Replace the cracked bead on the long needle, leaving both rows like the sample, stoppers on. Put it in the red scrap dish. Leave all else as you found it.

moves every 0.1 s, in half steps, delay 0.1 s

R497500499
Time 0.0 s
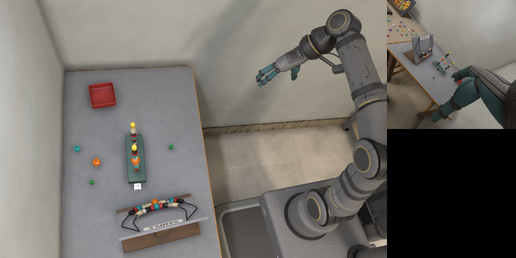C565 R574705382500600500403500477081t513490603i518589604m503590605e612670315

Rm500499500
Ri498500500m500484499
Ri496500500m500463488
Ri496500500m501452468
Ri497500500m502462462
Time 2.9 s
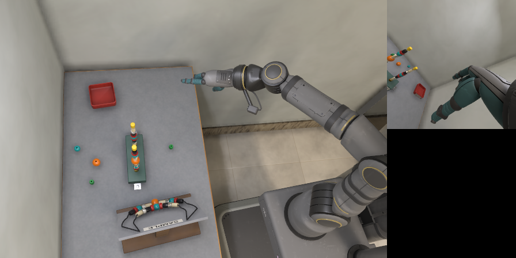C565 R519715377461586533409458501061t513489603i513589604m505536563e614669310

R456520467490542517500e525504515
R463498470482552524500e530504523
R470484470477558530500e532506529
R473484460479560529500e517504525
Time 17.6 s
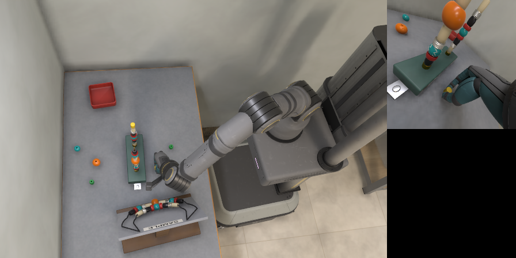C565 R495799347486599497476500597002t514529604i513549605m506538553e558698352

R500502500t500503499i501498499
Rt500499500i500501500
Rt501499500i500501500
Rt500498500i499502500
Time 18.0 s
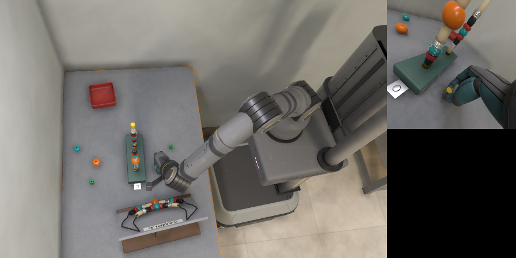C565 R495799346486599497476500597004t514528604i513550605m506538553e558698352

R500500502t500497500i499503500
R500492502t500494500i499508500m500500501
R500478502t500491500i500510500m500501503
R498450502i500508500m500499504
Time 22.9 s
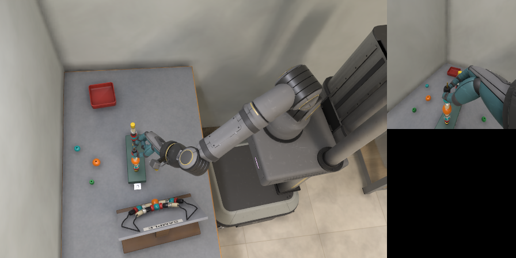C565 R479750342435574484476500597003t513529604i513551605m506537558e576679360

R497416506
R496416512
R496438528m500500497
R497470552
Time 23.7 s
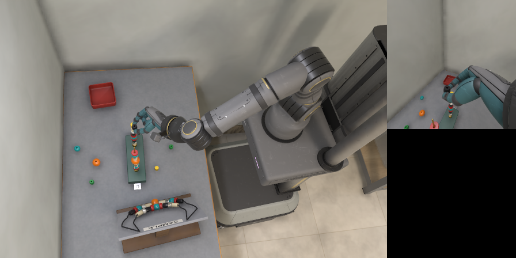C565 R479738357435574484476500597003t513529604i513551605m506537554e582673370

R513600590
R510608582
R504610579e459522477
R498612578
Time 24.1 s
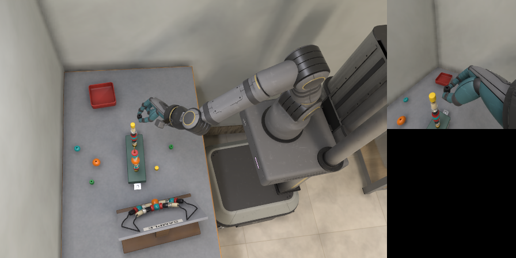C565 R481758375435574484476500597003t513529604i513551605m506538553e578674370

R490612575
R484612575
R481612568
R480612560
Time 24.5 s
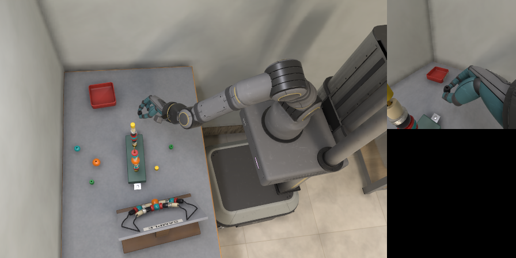C565 R479778388435575484476500597003t513529604i513551605m506538553e565683365

R482606542
R489596525
R495576509
R499554504
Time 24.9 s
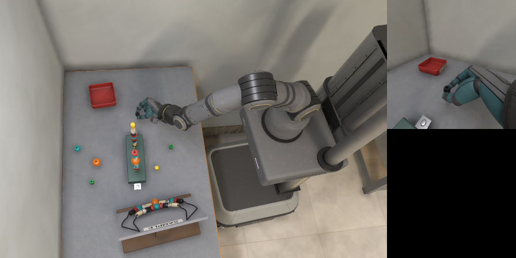C565 R477795393435575484477500597003t513529604i513551605m506538553e553695364

R500532500
hold
hold
R498500500
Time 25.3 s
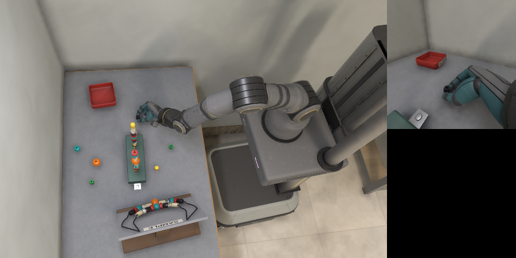C565 R476800393435574484477500597003t513529604i513551605m506538553e551698364

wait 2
R500500500t500505499i501494499
R500502500t499500500i500500501
Rt500499500i500501500
Rt500498500i500502500
Ri500503499
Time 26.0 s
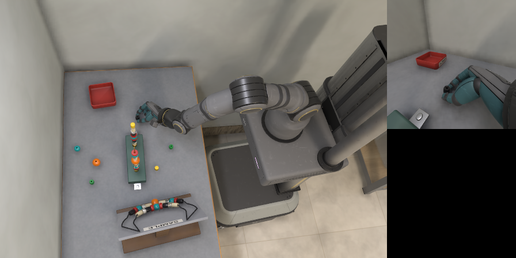C565 R477800393435574484477500597005t513527604i513552606m506538553e550698364

Rt500497500i500504500
R500492502t499491500i499509500m500499504
R500476500t499488500i499510500m500499506
R501448494m500498506
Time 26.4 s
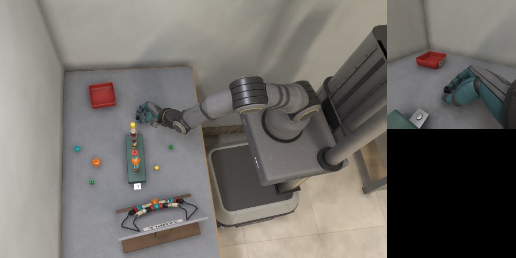C565 R477800393435574484476500597009t513525604i513556605m506537553e550698364

R504426482t500496500i500502500m499500505
R511412461t500500501m499500504
R518414436t500501500
R523418416t500501500i500499500
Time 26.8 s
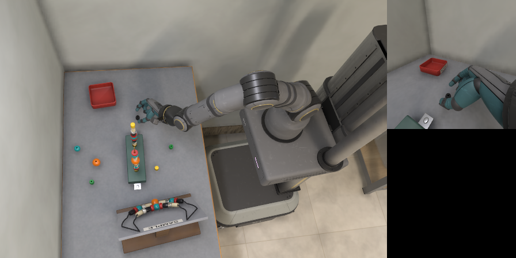C565 R478787389435574484476500597021t513516605i513562605m505536561e561687363

R524422408i500499500
R524424406
R524426406
R526426405
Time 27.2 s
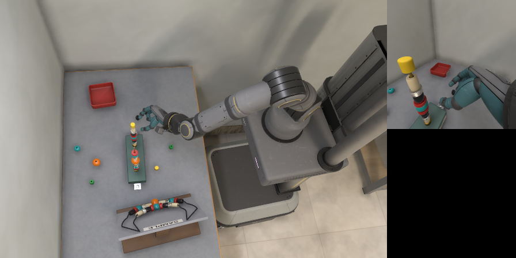C565 R482774375435574484477500597019t513517604i513562605m505536562e570681362

R526426405
R526426407
R522430410
R508442420
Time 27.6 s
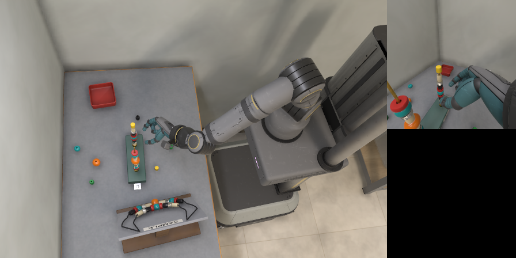C565 R487760356435574484477500597019t513517604i513562605m505536562e580676365

R491460430
R468482452
R454500468
R452510482
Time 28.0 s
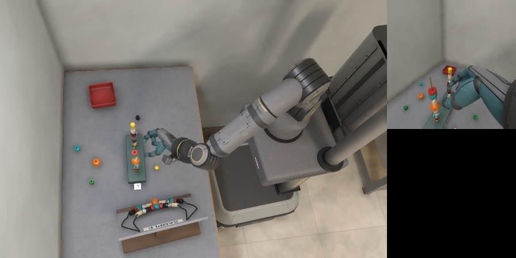C565 R486753346435575484477500597019t513517604i513562605m505536562e579676363

R461512491
hold
R490502499
hold
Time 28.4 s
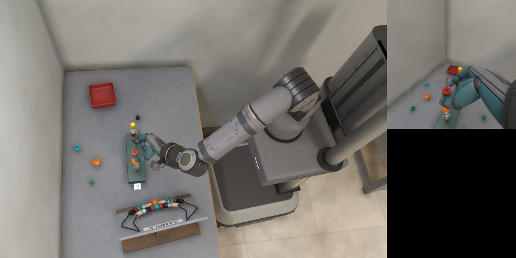C565 R479755343435575484477500597019t513517604i513562605m505536562e574680359

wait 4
R499498504
hold
hold
hold
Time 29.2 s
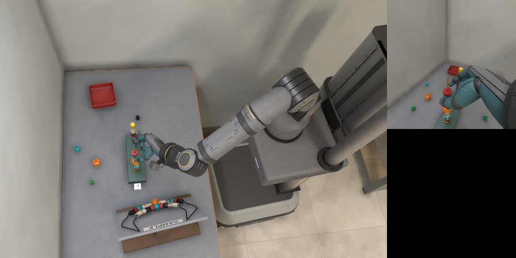C565 R479755343435574484476500597019t513517604i513562605m505536562e574680359

hold
Rt500505500i500495500
hold
Ri500495500
Rt500504500i500494500
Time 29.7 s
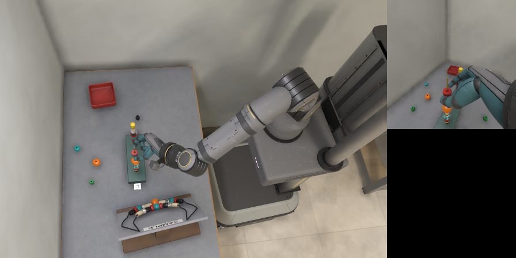C565 R479755343435574484476500597013t513521604i513558605m505536562e574680359

Rt500504500i500495500
Rt500504500i500494500
Rt500504500i501494500
Rt500502499i500496499
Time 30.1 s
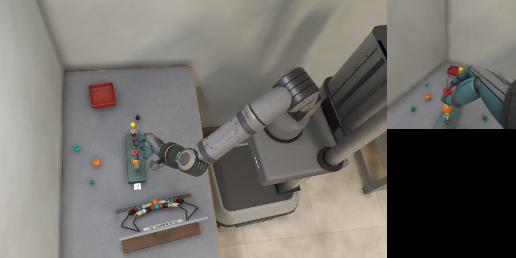C565 R479755343435574484477500597009t513524605i513553606m505536562e574680359

Rt500506498i501493497m500500499
Rt501511497i502490496m500500497
R500494502
R500482502i501491497
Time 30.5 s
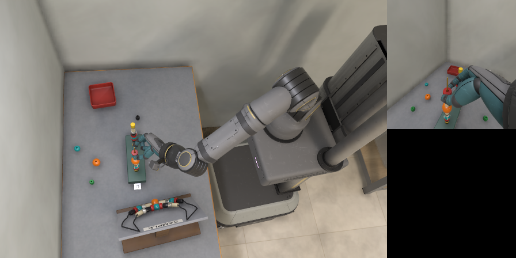C565 R479755343435574484476500597007t513524604i514551605m505536560e574680359

R500460502t501511497m500500497
R498436502
R498418502
R500410502m500500497
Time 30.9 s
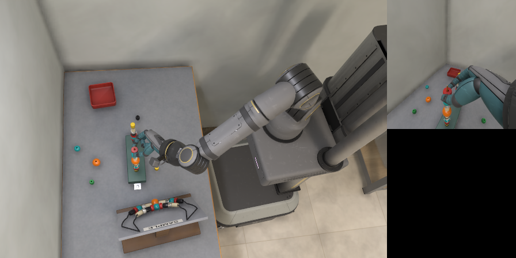C565 R479745343435574484476500597007t513524604i513552605m505536557e577677362

R505422507
R516444518
R532478536m500501498
R549510557
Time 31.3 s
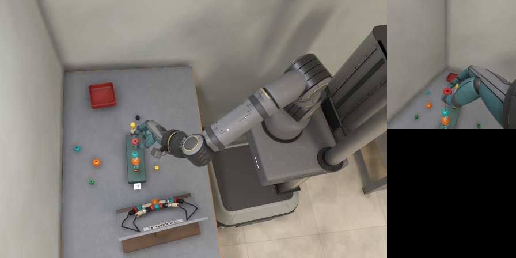C565 R481735346435574484476500597007t513524604i513552605m505537554e582674367

R554544563
R549578557
R537604541
R526618530
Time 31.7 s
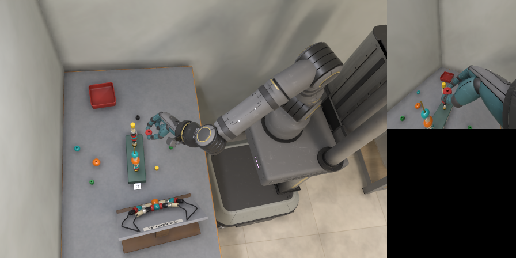C565 R489743354435574484476500597008t513524604i513552605m505538553e586672372

R522624521
R516626518
R514626514e449538439
R509626511
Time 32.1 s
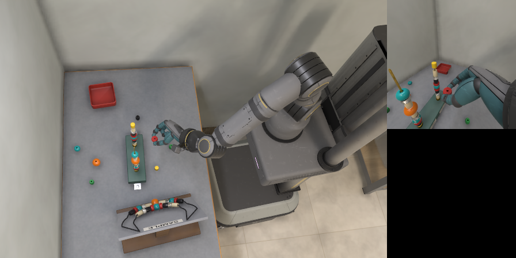C565 R493768359435574484477500597008t513524604i513552605m505538553e578676364

R505624507
R498622504
R496610501
R496594499
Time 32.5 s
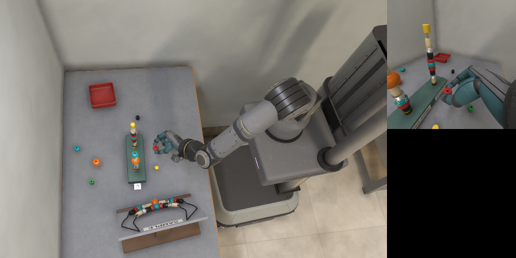C565 R494789359435574485476500597008t513524604i513552605m505538553e568688352

R498570500
R500548502
R500528502
R500514502
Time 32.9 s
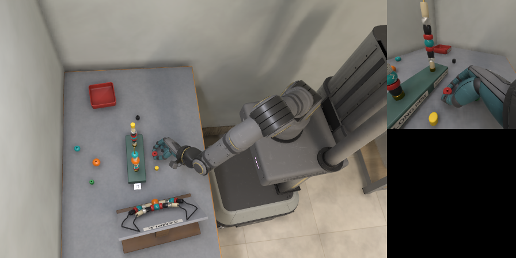C565 R493800359435574484477500597008t513524604i513552605m505538553e563695348

hold
R500504500
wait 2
R500500500t500505499i501495499
Rt500499500i500499500
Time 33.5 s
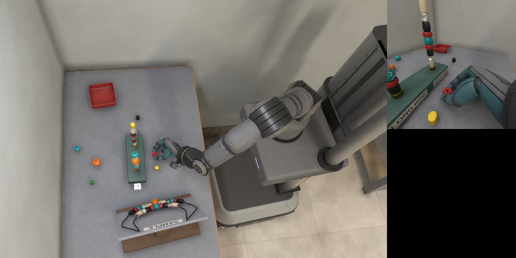C565 R494800359435574484477500597008t514524604i513552605m505538553e563695347

R500498500i500501500
Rt500499500i500502500
Rt500499500i500503500
R498496502t500498500i500503500
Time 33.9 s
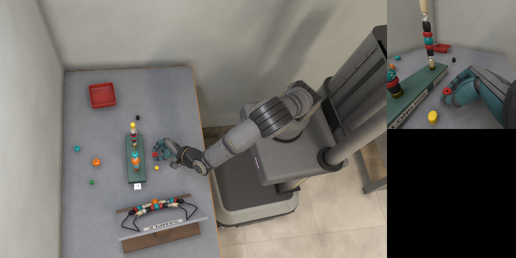C565 R494800359435574484476500597011t514522605i513554605m505538553e563695348

R498486502t499494500i499508500m500500502
R498468500t499495500m500497504
R499438496i500505500m500498506
R497408490i500502500m500499506
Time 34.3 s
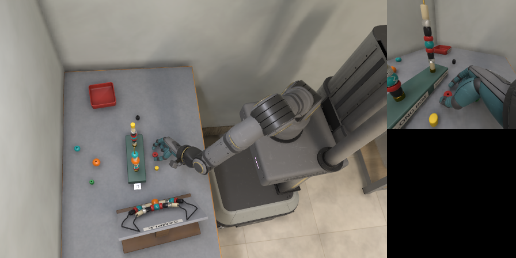C565 R493795359435574484477500597018t513518605i512561605m505535557e565692350

R493388477m500501505
R490378464
R488376456
R484376454
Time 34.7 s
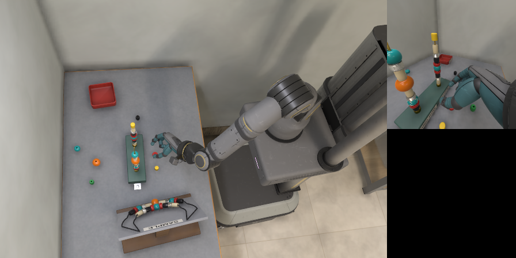C565 R492777355435574484476500597019t513517605i513562605m505536561e572683356

R478388455
R469410458
R456446464
R445478473
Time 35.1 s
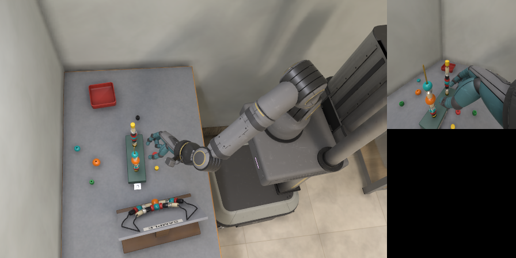C565 R487758346435575484477500597019t513517605i513562605m505536562e578677362

R444502483
R455510490
R472508494
hold
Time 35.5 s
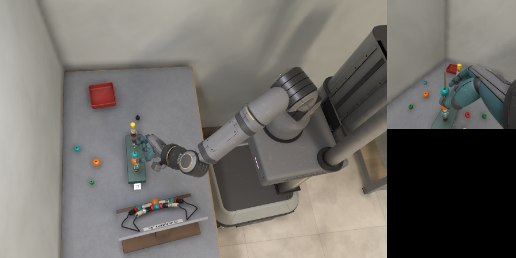C565 R480758343435575485477500597019t513517605i513562605m505536562e573680360

hold
hold
Rt499503500i500498500
Rt499505500i500496500
hold
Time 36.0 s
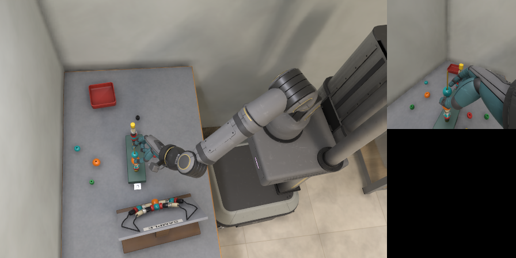C565 R479759343435574484477500597017t513519605i513560605m505536562e572681359

Rt500505500i500496500
Rt500504500i500496500
Rt500504500i500496500
Rt500504500i500495500
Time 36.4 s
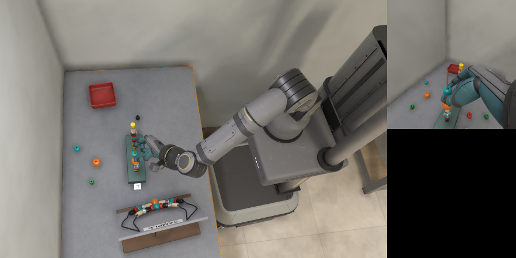C565 R479759343435574484476500597010t513524605i513556605m505536562e572681359

Rt500499500i500495500
Ri500495500
Rt500505499i500497499
R500500502t501511497i501495498m500500498
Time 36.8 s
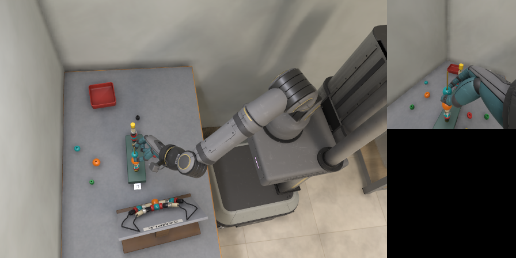C565 R479759343435574484477500597009t513522605i513552606m505536562e572681359

Rt501515496i501492497m500500497
R500498502t501512496
R500486502t501512497i502490497m500500497
R500470502m500500497
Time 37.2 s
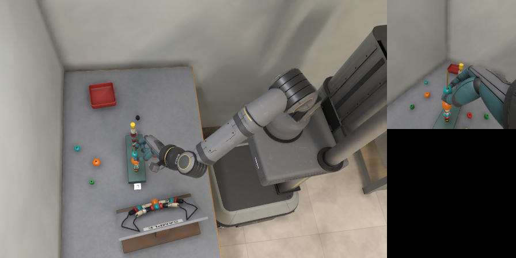C565 R479758343435574484476500597006t513526604i513553605m505536559e572681359

R500442502
R500420502i501490497m500500497
R500406502
R499404504
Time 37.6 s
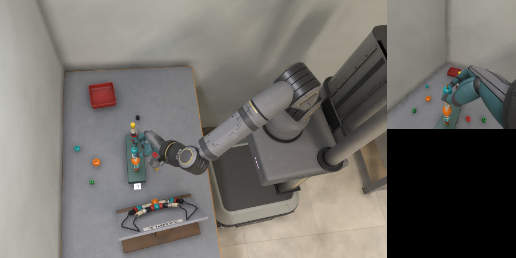C565 R479748343435574484476500597006t513526604i513553605m505537556e575678362

R503416510m500500498
R507436521
R518472545
R527506570
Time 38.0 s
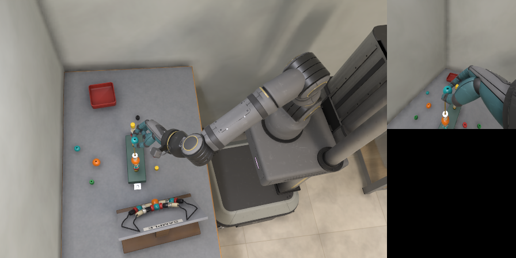C565 R480735345435574484476500597006t513526604i513553605m505537554e580675367

R532546583m500501499
R532576583
R528604568
R523618553
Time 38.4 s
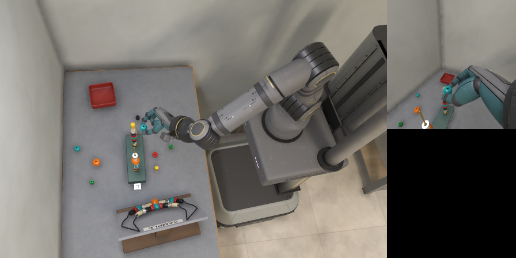C565 R486745360435574484476500597007t513526604i513553605m505537553e584672373

R518626545
R517628541e453526458
R515628538
R514626534
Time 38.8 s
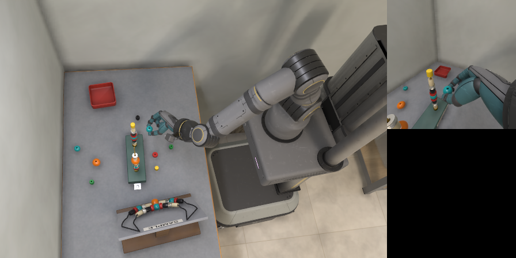C565 R489765366435574484476500597007t513526604i513553605m505537553e579674369

R510626530
R507622523
R504610513
R501592506
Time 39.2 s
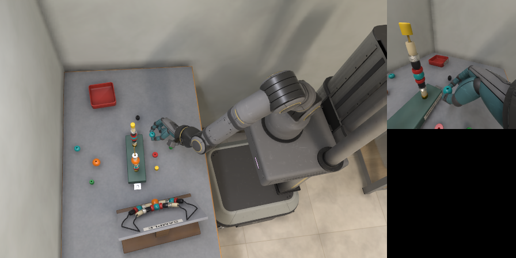C565 R491787371435574484476500597007t513526604i513553605m505537553e568684359

R500566502
R500544500
R500522500
hold
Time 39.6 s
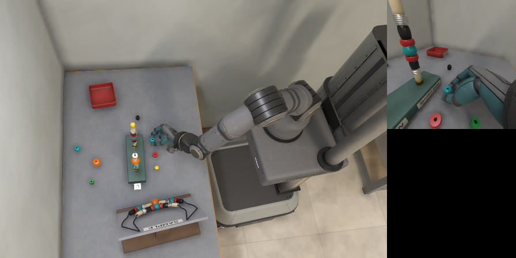C565 R491799371435574484476500597007t513526604i513553605m505537553e559694354

hold
hold
Rt500508498i501492498
Rt500503499i500497499
Rt500499500i500501500
